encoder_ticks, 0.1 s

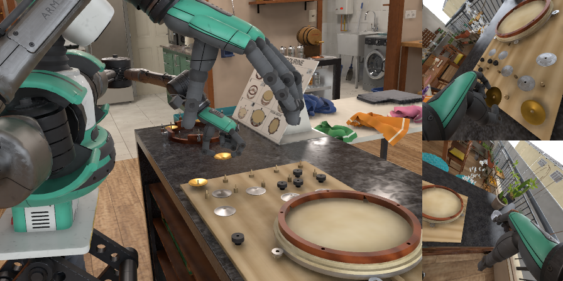R joints 99 104 -41 129 96 -102 41, 302 -394 328, 5 -2 -100, 96 -29 5, 96, tips 15 -12 123, 21 106 124, 4 106 125, -13 107 122, -28 104 102. L joints 93 77 -91 140 63 -59 44, 392 157 72, 0 -1 -100, -90 44 -1, 25, tips 16 -19 107, 16 -75 107, 6 -44 67, -10 -41 60, -21 -41 54. Torso joints 278. Base. Camera 193 -840 444, 16 94 -30, 98 -19 -6
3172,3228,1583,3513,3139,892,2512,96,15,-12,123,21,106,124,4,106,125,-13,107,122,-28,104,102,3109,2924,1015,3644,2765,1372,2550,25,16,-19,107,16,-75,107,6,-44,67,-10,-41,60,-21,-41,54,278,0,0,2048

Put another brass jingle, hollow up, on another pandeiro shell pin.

3171,3227,1583,3513,3138,892,2512,96,15,-12,123,21,106,124,4,106,125,-13,107,122,-28,104,102,3119,2970,1037,3635,2786,1341,2574,10,17,-23,106,17,-71,107,6,-44,67,-10,-41,60,-21,-40,54,278,0,0,2048
